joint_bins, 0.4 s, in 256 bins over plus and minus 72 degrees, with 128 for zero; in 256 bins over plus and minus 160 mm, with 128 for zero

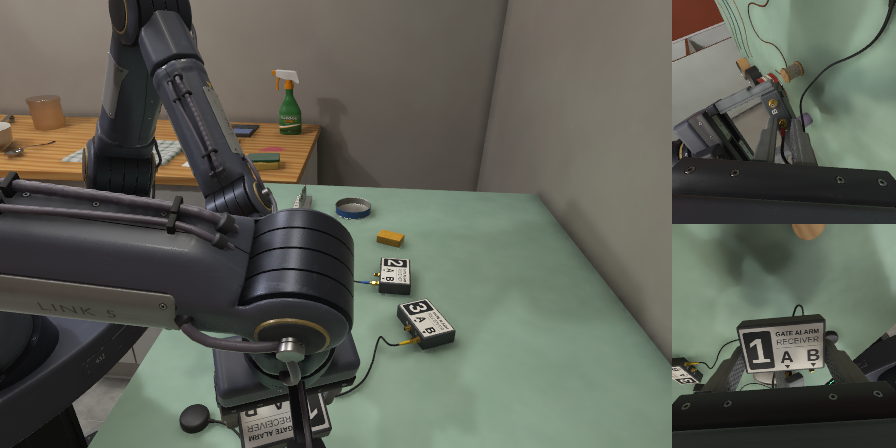R joints 24 43 35 68 -21 88 72, 525 -222 107, -21 35 -91, -87 -50 1, 84. L joints -45 47 -16 102 -53 -29 -88, 506 -192 118, 45 -79 -41, 25 56 -79, 15. Torso joints 510. Camera 640 -515 467, -18 87 -46, 98 21 1

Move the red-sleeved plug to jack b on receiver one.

128 128 128 128 128 128 128 168 128 128 128 128 127 129 128 0 128
